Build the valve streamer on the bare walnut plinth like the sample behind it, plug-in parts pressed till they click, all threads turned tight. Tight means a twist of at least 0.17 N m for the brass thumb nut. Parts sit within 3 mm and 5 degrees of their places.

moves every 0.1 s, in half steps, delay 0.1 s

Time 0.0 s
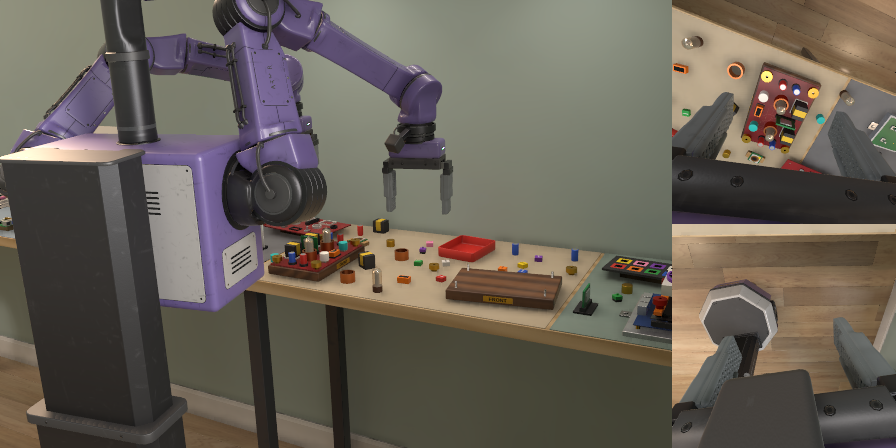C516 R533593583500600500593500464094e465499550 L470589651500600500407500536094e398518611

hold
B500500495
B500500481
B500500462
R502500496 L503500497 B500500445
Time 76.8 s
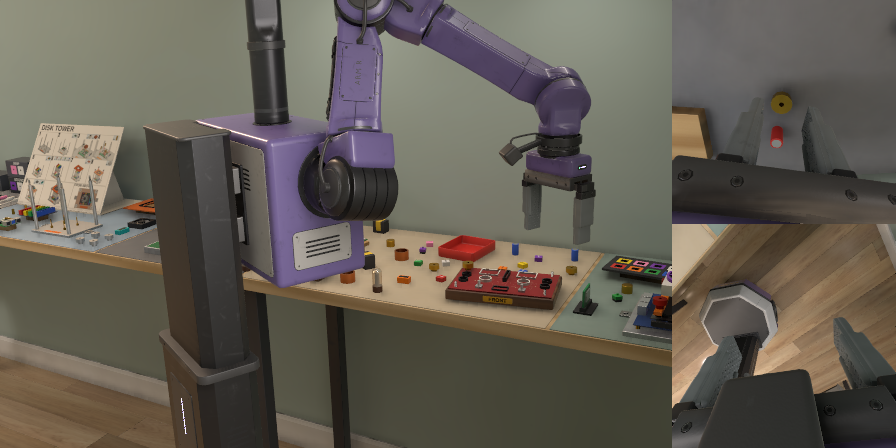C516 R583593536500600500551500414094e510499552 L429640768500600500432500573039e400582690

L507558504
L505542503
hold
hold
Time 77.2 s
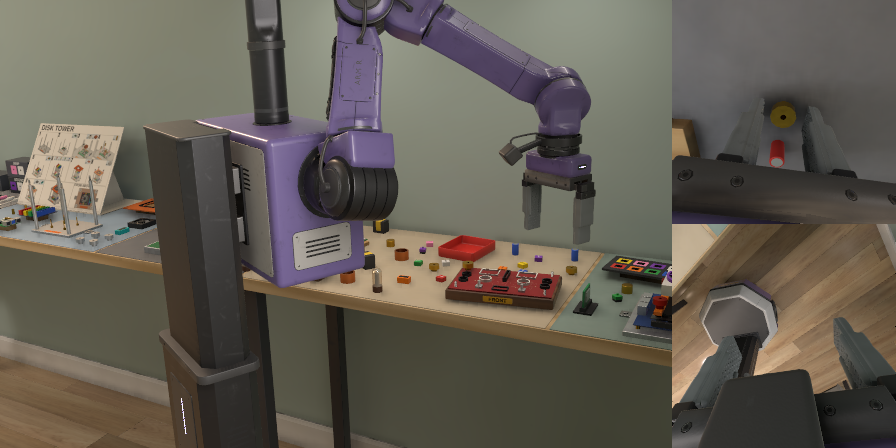C516 R583593536500600500551500414094e510499552 L430649769500600500431500572039e401582690

hold
hold
L498500500500498500461
hold
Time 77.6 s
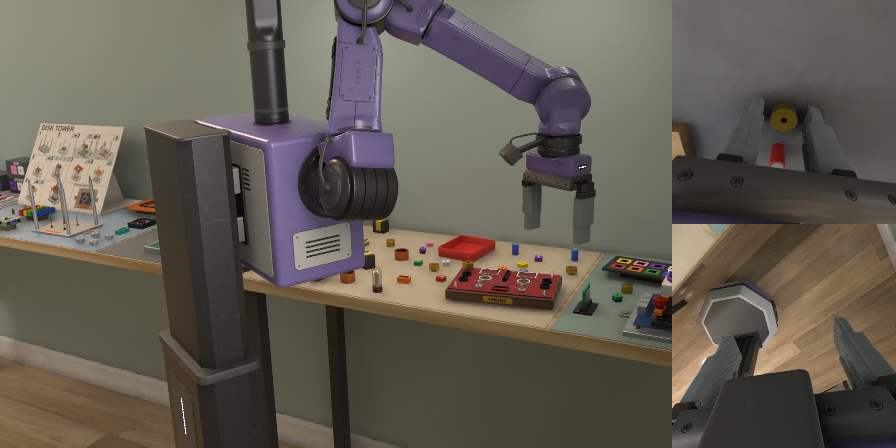C516 R583593536500600500551500414094e510499552 L430649769500600501431500572038e401582690

hold
L500500500
L500496500
L502472498
L508444492
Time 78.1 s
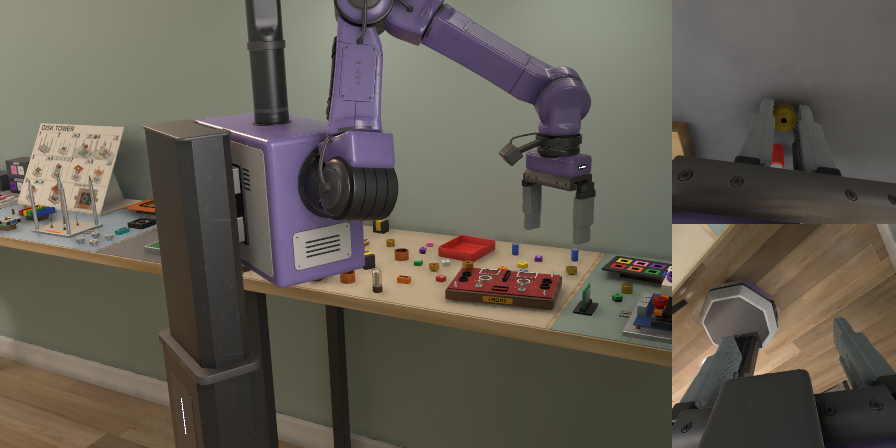C516 R583593536500600500551500414094e510499552 L430649769500600500430500572022e401582690

L531422470e483512486
L555414445
L581424420
L597440403498498500500
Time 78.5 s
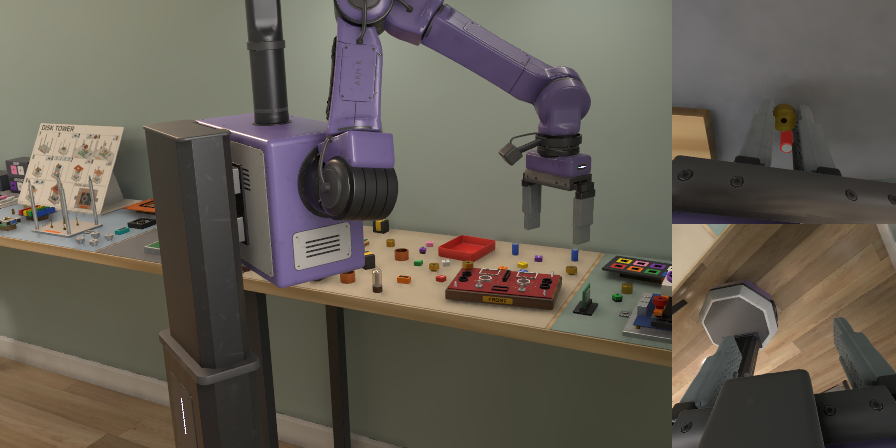C516 R583593536500600500551500414094e510500552 L435639764500600501430499572022e398584687

L606460392498496500500
L611474387e488502489
L614482384498496500500e493498494
L616486384e503492505
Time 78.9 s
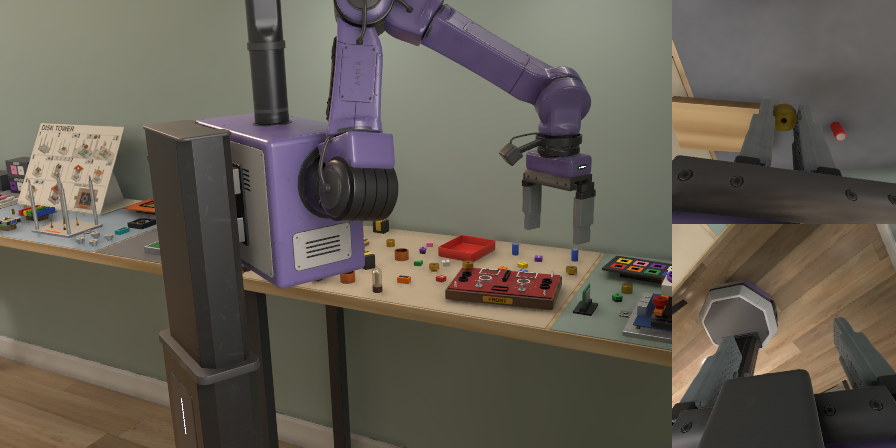C516 R583593536500600500551500414094e510500552 L450632749500600501429499571022e395584685

L616486382498496500500
L616488382
L616488382
L616488382498498500500
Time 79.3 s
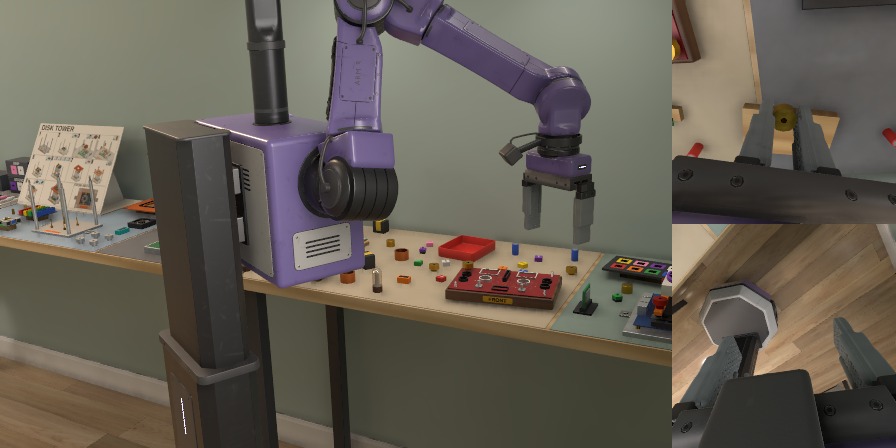C516 R583593536500600500551500414094e510500552 L465630734500600501428499569022e396582686

L616488382498496500500
L614488382
L614488382
L614488382498496500500
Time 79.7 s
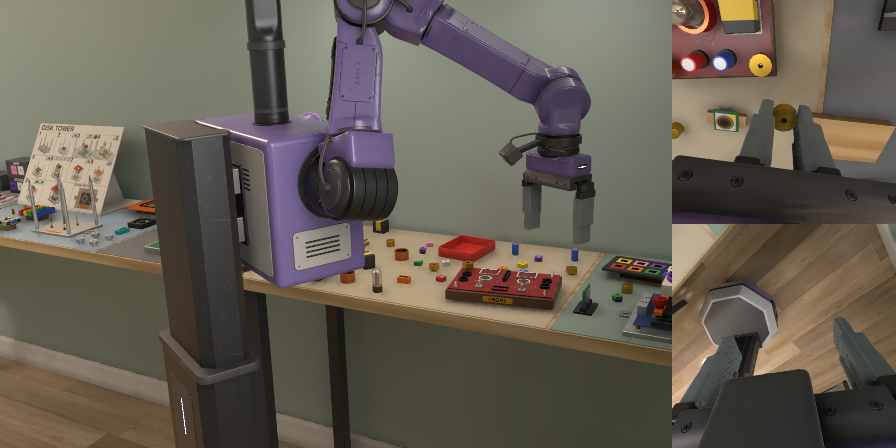C516 R583593536500600500551500414094e510500552 L484628715499600501427499568022e405573694

L612488381
L611488379
L609488377498496498500
L606488374
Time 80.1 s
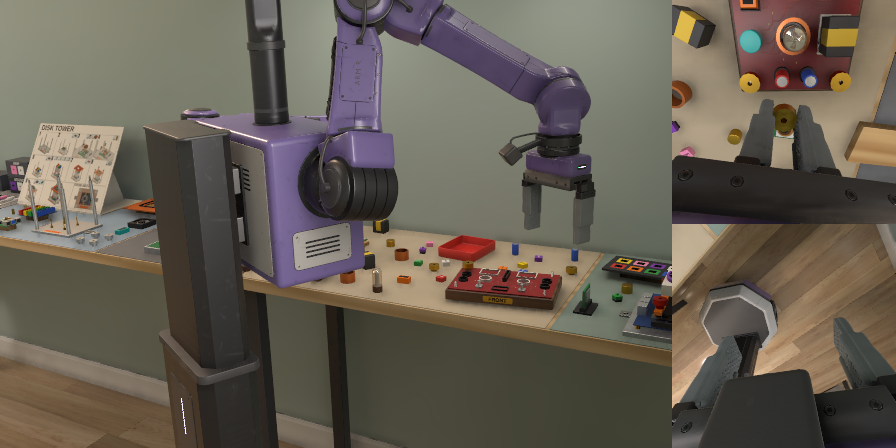C516 R583593536500600500551500414094e510500552 L501626698499600501426499567022e420561701

L602488371498496498500
L599488368
L597488368498496500500
L593488365e644440479
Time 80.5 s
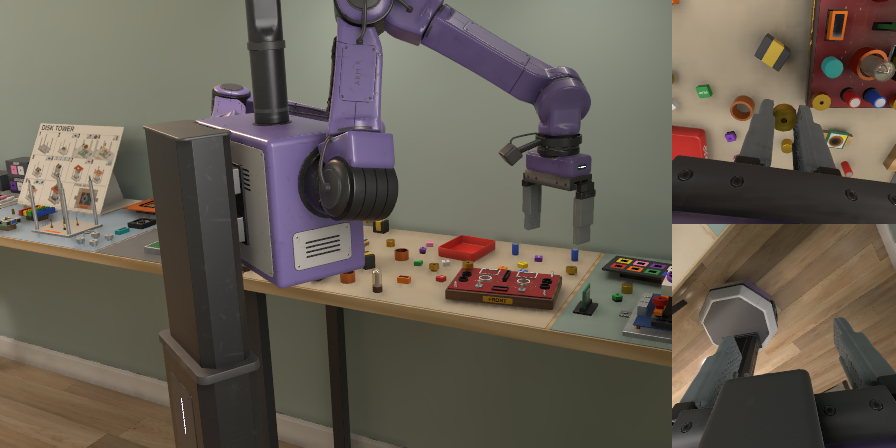C516 R583593536500600500551500414094e510500552 L516624679500600501425499566022e441549702

L592488363498496500500e642450468
L588488362e641458457
L584488359498496498500e637462446
L584488359e633466435
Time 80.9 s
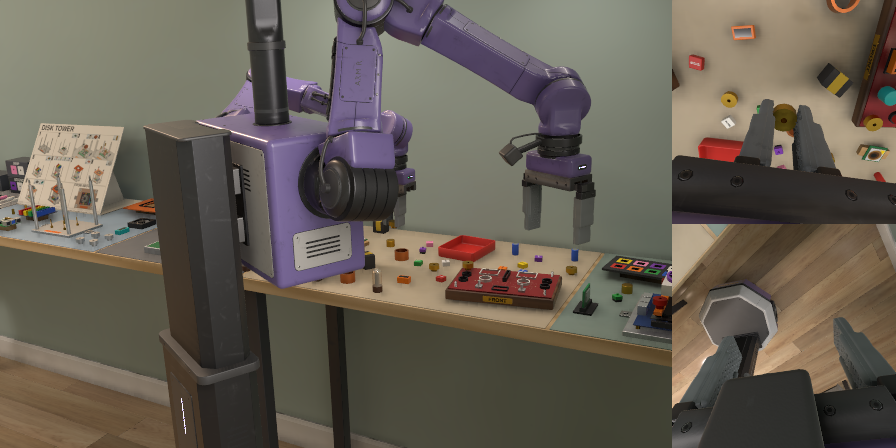C516 R583593536500600500551500414094e510500552 L530623660499600501423499564022e463541697

L585488357498496498500e629474426
L584492359e625480417
L584498359498496500500e620490410
L582510360e616502403
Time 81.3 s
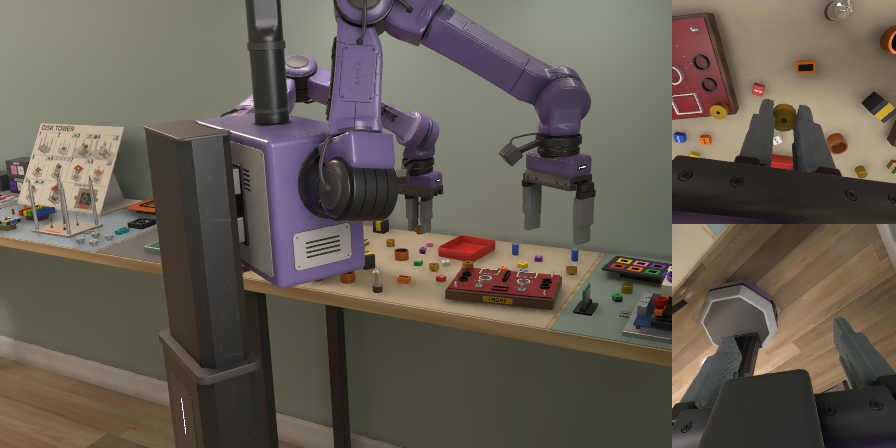C516 R583593536500600500551500414094e510500552 L542621639500600501422499563022e482538685

L574532371498496500500e604518408
L563554389e592532416
L543570424e569540439
L526572457e545540465
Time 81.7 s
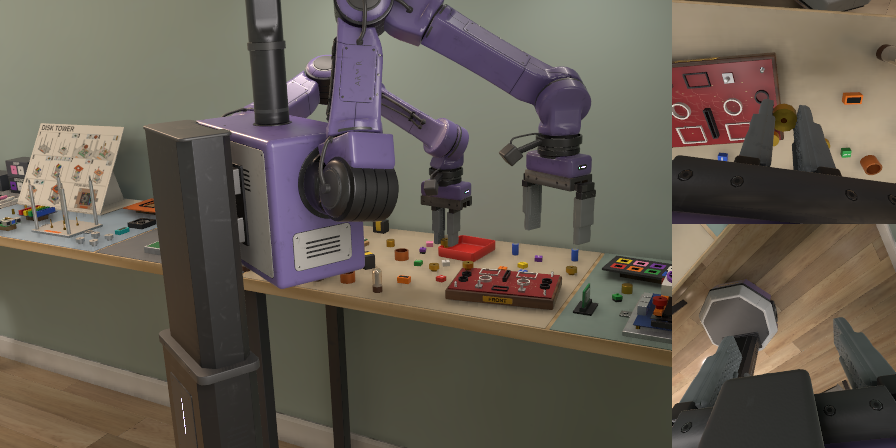C516 R583593536500600500551500414094e510500552 L552624622499600501421499562022e494540674

L510554482
L503532495
hold
hold
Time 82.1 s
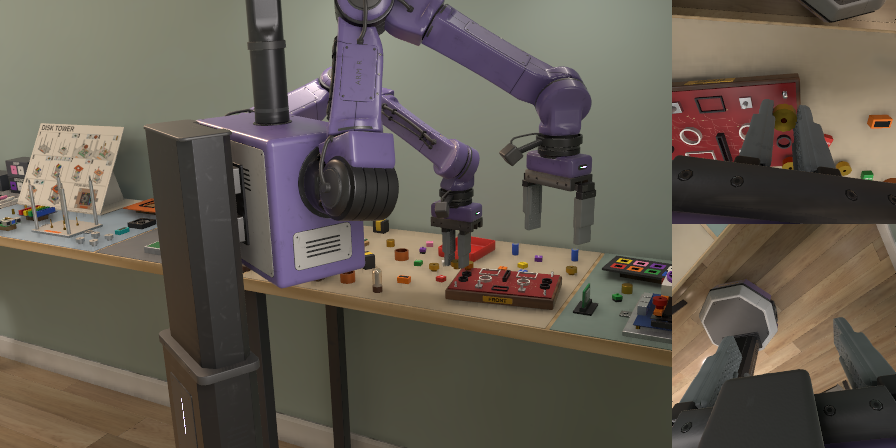C516 R583593536500600500551500414094e510499552 L555633617500600500421500562022e500545670

hold
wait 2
L498502498
L495506495
L495510493
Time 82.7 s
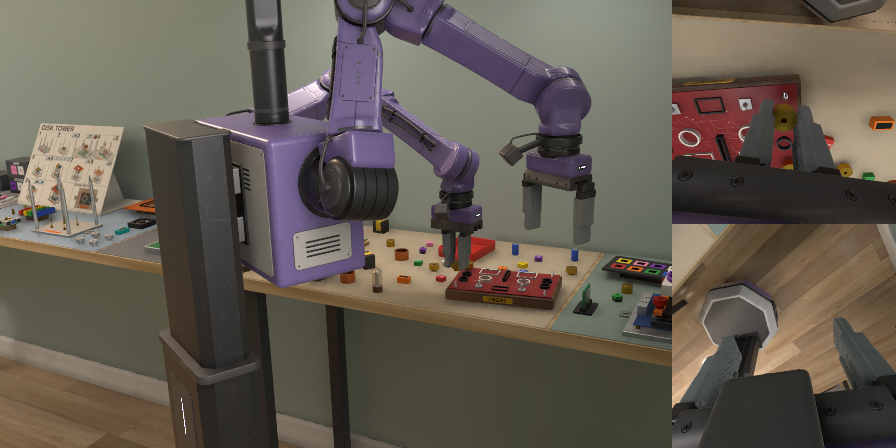C516 R583593536500600500551500414094e510499552 L555634617500600500421500562022e500545670

L497514495
L498514498
L500516500
L500514500
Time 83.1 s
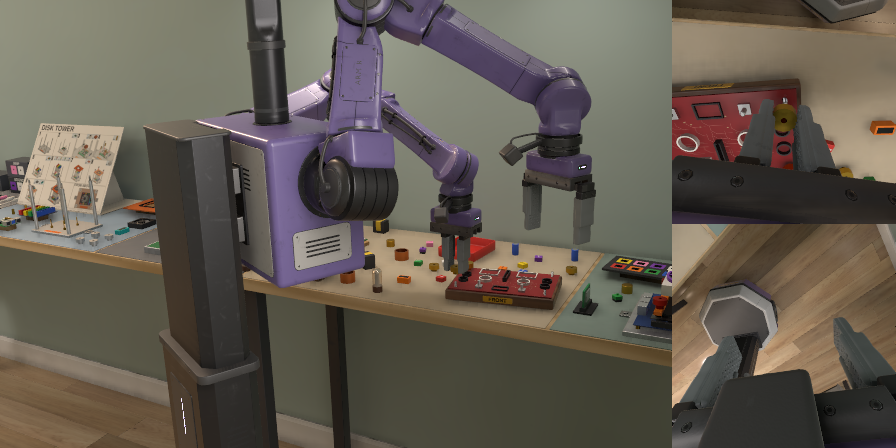C516 R583593536500600500551500414094e510499552 L555636616500600500421500562022e500546669

L500516500
L500514500
L500516500
L500514500
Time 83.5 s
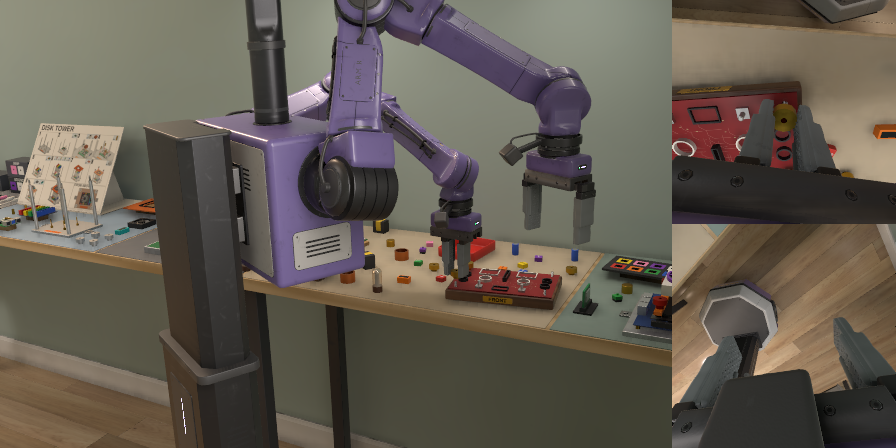C516 R583593536500600500551500414094e510499552 L555638616500600500421500562022e501547669

L500516500
L498516500
L498516500
L498520500
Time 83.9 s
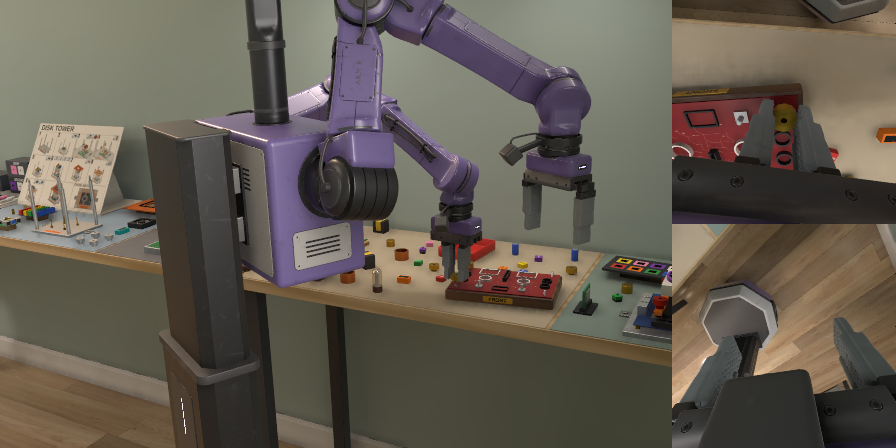C516 R583593536500600500551500414094e510499552 L555640616500600500421500561022e501547668

L500500500
hold
hold
hold
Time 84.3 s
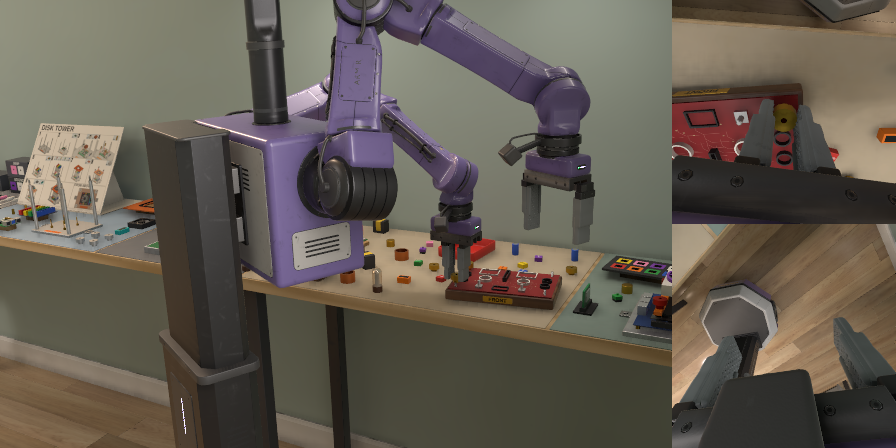C516 R583593536500600500551500414094e510500552 L555640616500600500421500562022e501547668

hold
hold
L498500500
L496502501
L494502501
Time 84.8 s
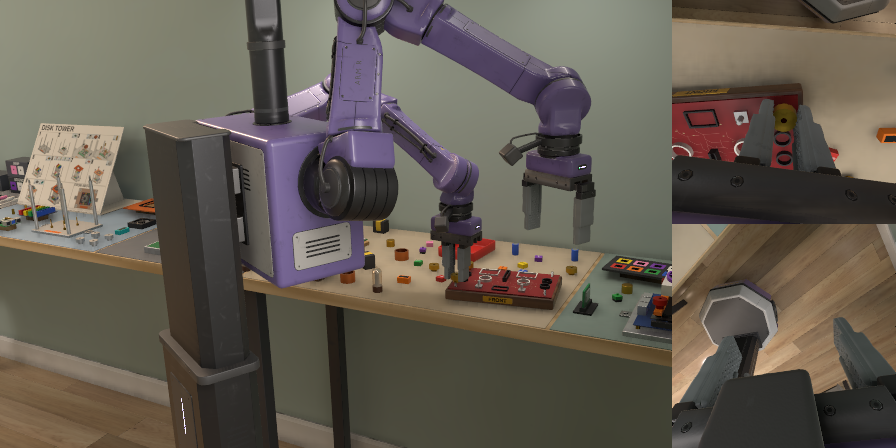C516 R583593536500600500551500414094e510499552 L555640616500600500421500562022e501547668

L494504499
L498502498
hold
L502502498
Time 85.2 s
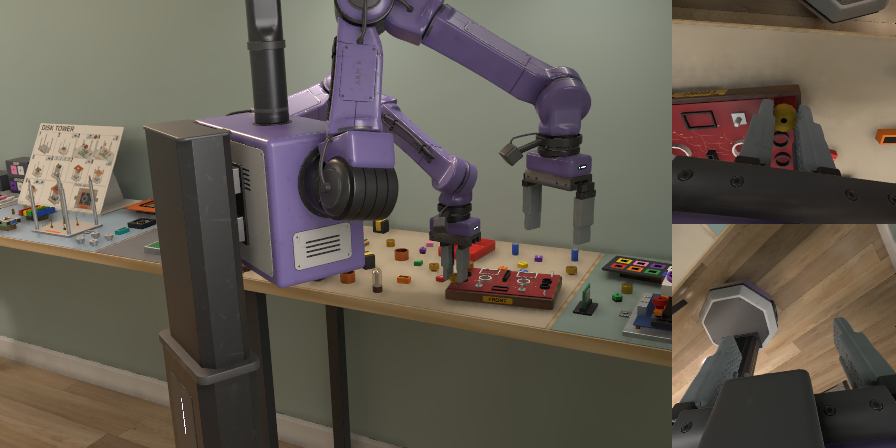C516 R583593536500600500551500414094e510499552 L554640616500600500421500562022e501547668

hold
L502500502
L500500502
hold
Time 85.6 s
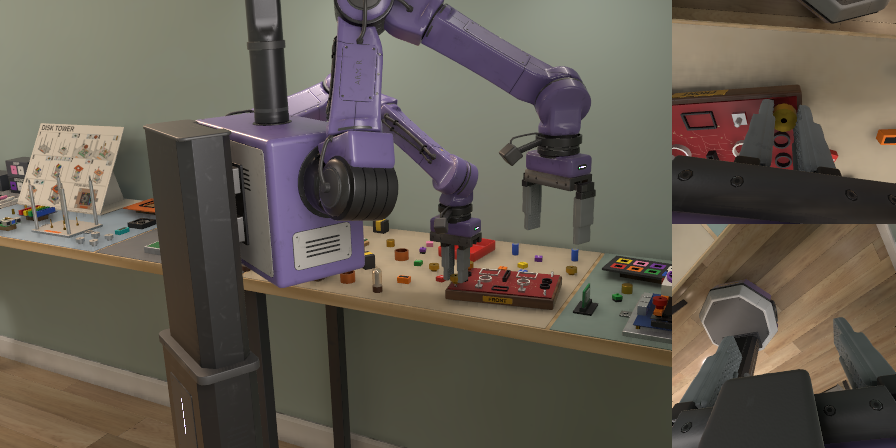C516 R583593536500600500551500414094e510499552 L555640616500600500421500562022e502547668

L498500502
L496502499
L498506500
L500510498
L500512500
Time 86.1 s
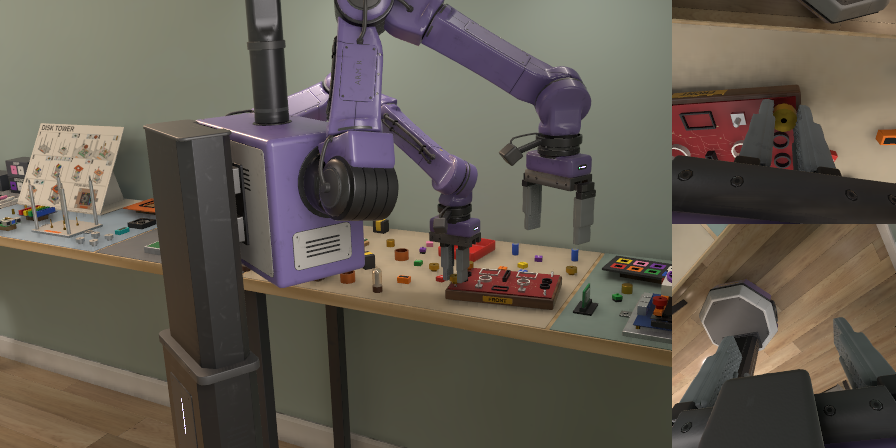C516 R583593536500600500551500414094e510499552 L554641616500600500421500562022e501547668

L500514500
L500516500
L500518500
L500524500
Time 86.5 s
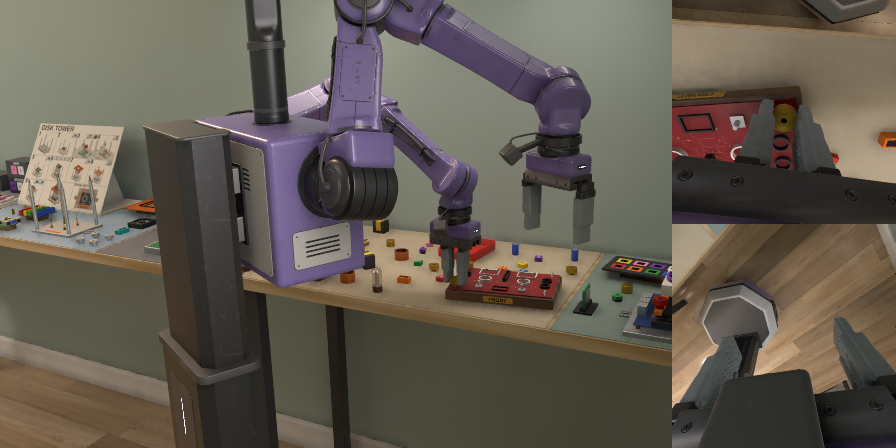C516 R583593536500600500551500414094e510499552 L555642616500600500421500561022e502548668

L500500500
hold
hold
hold
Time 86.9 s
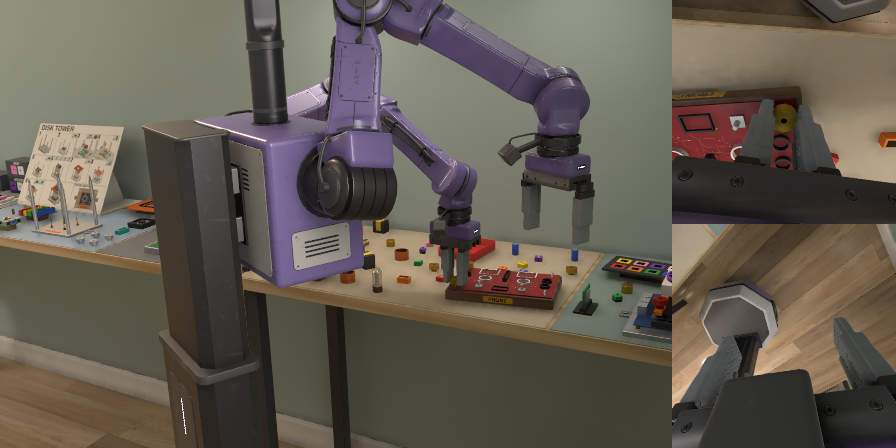C516 R583593536500600500551500414094e510500552 L555642616500600500421500562022e502547668

hold
hold
L500500500500542500500e500516510
L500500500500586500500
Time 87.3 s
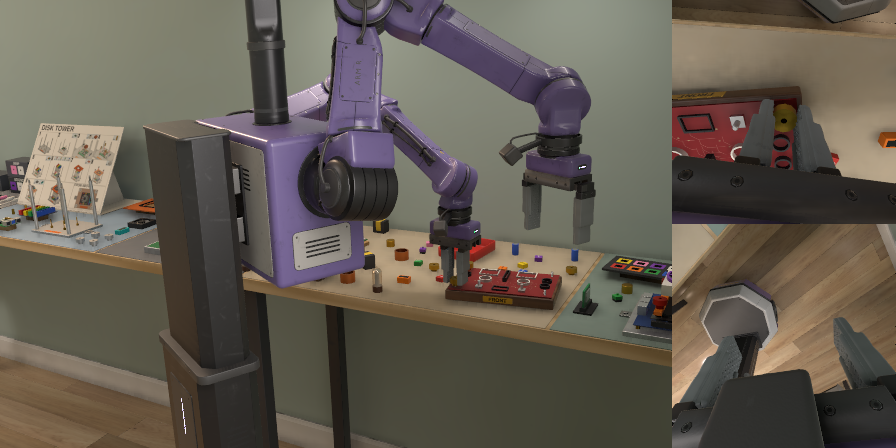C516 R583593536500600500551500414094e510499552 L555642616500600500421500562022e502547668

L500500500500624500500e496544526
L500500500500640500500
L500500500500646500500e494550525
L500500500500648500500
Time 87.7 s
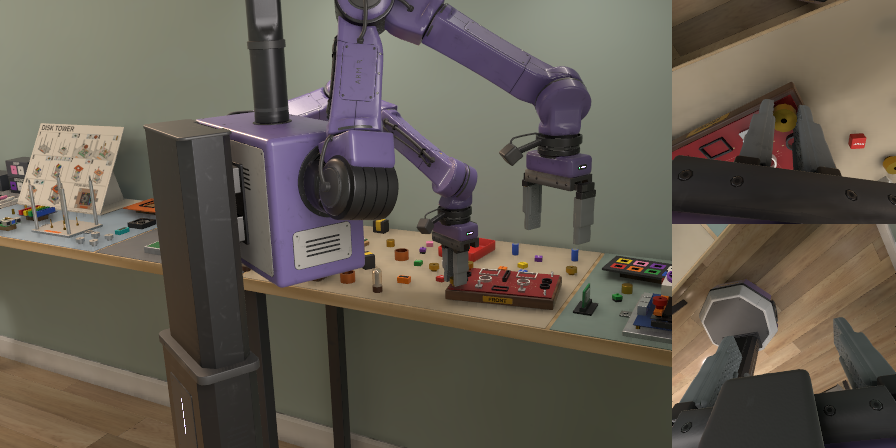C516 R583593536500600500551500414094e510499552 L554642616500600500469500595022e501553672

L500500500500650500500e493552523
L500500500500650500500
L500500500500648500500e495546515
L500500500500648500500e493544515
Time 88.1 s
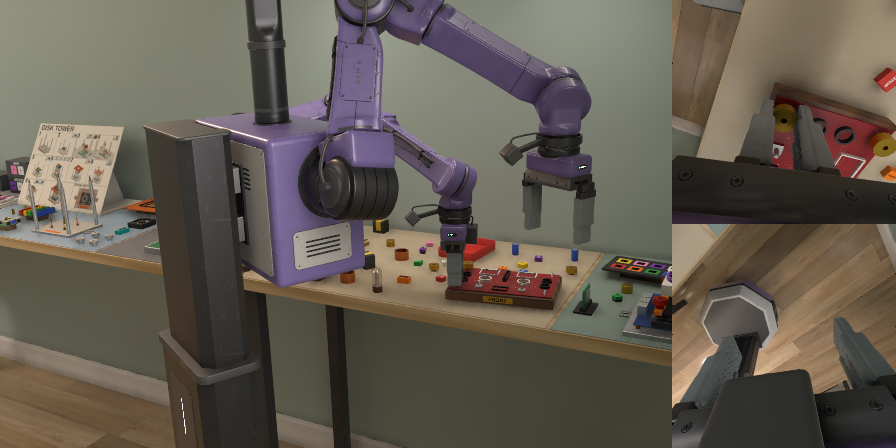C516 R583593536500600500551500414094e510499552 L554642616500600500544500590022e500560674

L500500498500648500500
L500500498500650500500e496544509
L500500498500650500500
L500500500500644500500e494542507
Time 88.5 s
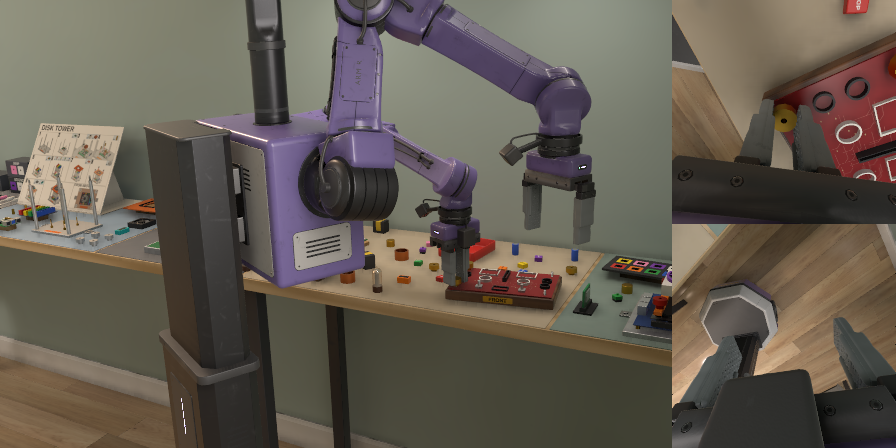C516 R583593536500600500551500414094e510500552 L555642616500600500594500534022e499567676

L500500500500620500500
L500500500500592500500
L500500500500568500500
L500500500500556500500e495518503
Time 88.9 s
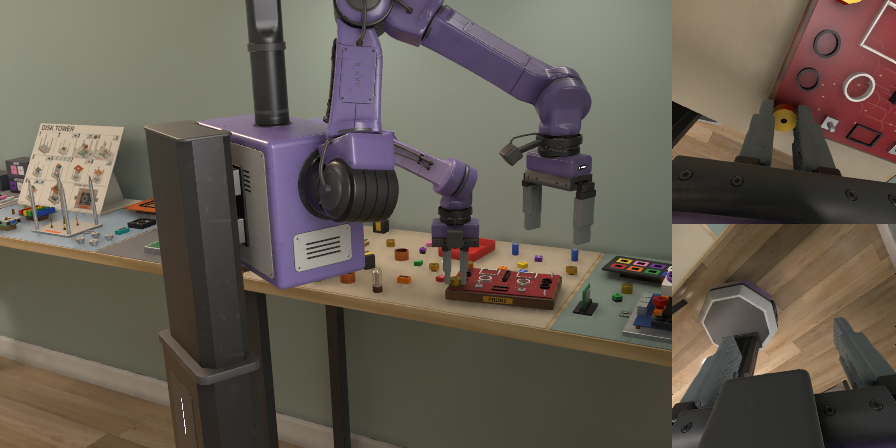C516 R583593536500600500551500414094e510500552 L555642616500600500596500473022e499571677

L500500500500552500500
L498500500500554500500
L498498500500578500500e498522500
L498498500500606500500
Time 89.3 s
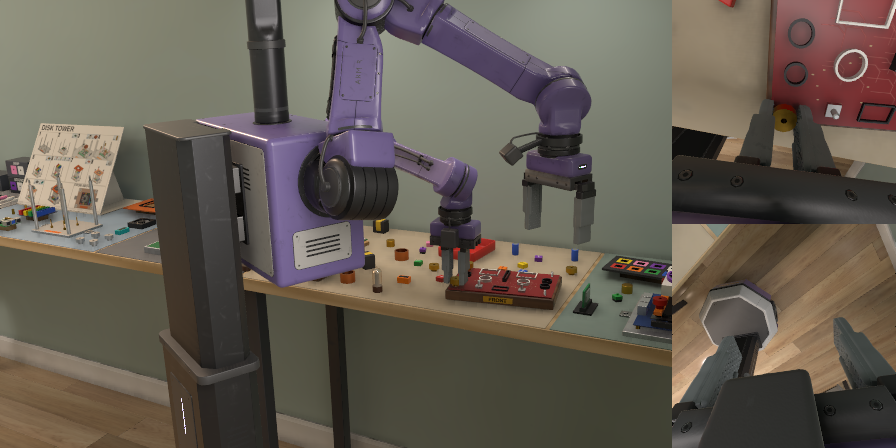C516 R583593536500600500551500414094e510499552 L555642616500600500585500447022e498573677

L498498500500630500500e493534503
L498498500500642500500
L498498500500646500500e492538500
L498498500500648500500
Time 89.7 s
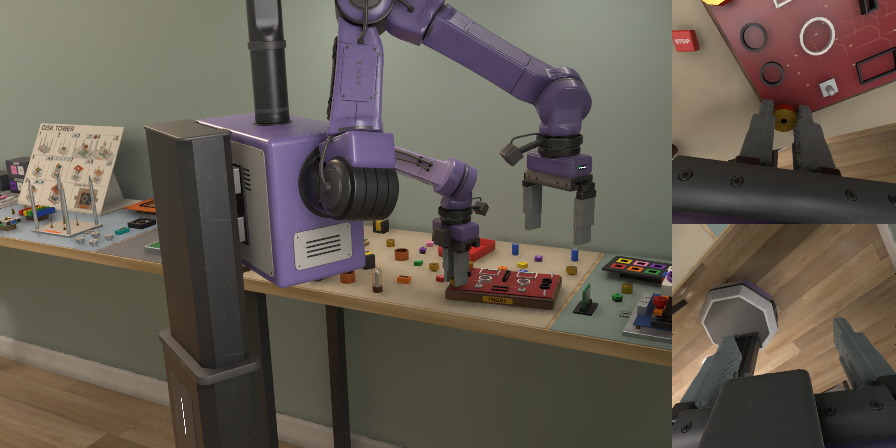C516 R583593536500600500551500414094e510499552 L555642616500600500536500407022e498578677

L498498498500650500500e492538498
L498498498500650500500
L500498498500650500500e493536496
L500498500500642500500
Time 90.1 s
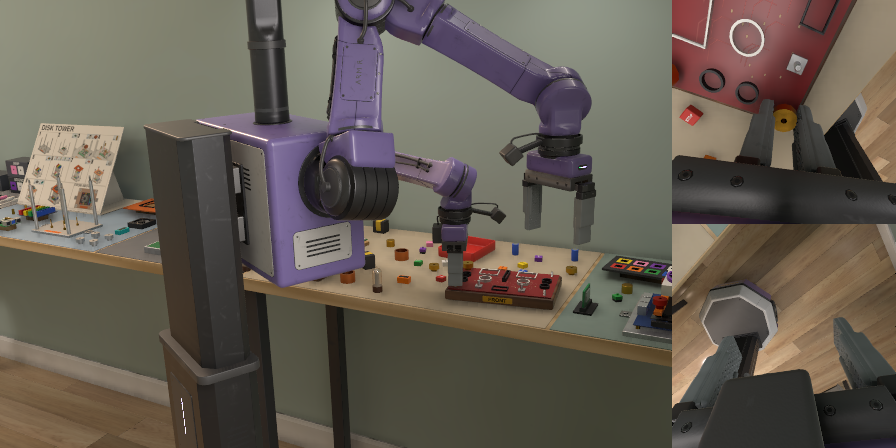C516 R583593536500600500551500414094e510500552 L555642616500600500461500408022e497583677

L500498500500606500500
L500498500500564500500
hold
hold
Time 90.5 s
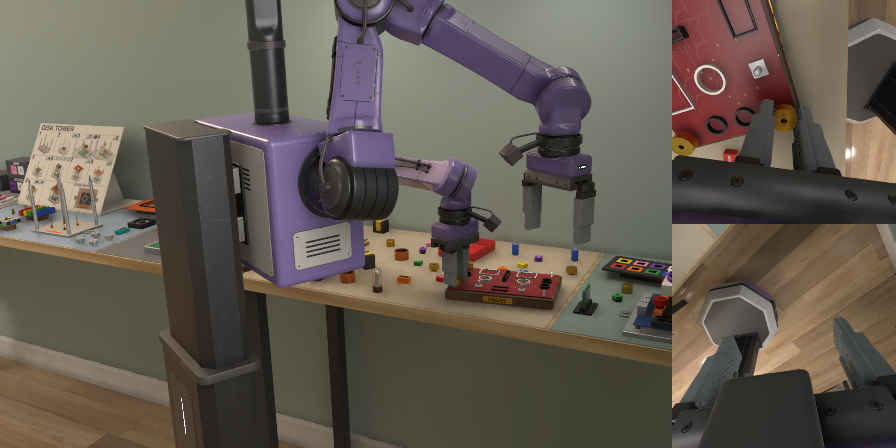C516 R583593536500600500551500414094e510499552 L555642616500600500419500442022e496586676

hold
hold
L500498500500456500513e500498502
L500498500500412500500
